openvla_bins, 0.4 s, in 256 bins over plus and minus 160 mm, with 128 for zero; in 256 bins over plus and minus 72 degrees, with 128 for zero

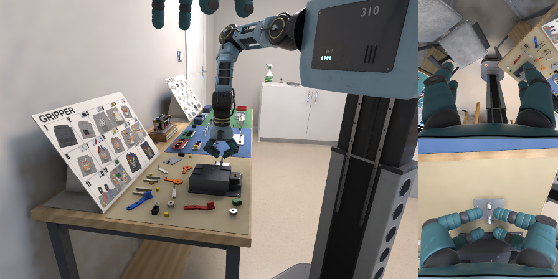R 46 72 912, 0 94 34, 98 7 -18, 14, tips 19 -15 109, 19 15 109, -19 15 109, -19 -15 109. L -17 -141 262, 0 94 33, -50 -29 82, 112, tips 19 66 131, 19 -66 131, -19 -66 131, -19 66 131. Base. Camera 401, 0 -94 -33

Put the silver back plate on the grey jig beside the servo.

128 132 129 128 128 128 31 128 128 128 128 128 128 128 128 128 128 128 128 128 128 128 128 128 128 255 128 128 128 128 128 128 128 128 128 128 128 128 128 128 128
